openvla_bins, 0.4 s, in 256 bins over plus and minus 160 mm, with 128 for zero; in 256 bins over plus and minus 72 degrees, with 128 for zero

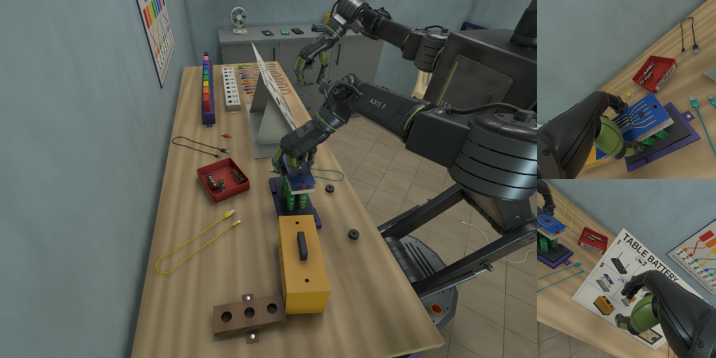R 140 -325 870, 1 76 65, -99 12 -12, 36, tips 15 21 124, 23 72 125, 7 72 125, -10 40 66, -21 40 59. L 66 -29 678, 0 74 67, 98 -12 14, 52, tips 15 -10 125, 24 -77 126, 7 -77 125, -10 -41 58, -21 -38 54. Base. Camera 566, 0 -74 -67

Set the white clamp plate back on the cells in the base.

128 128 128 128 128 128 96 128 128 128 128 128 128 128 128 128 128 128 128 128 128 128 128 134 133 128 128 128 99 128 128 128 128 128 128 128 128 128 128 128 128 128 128 128 128 128 128
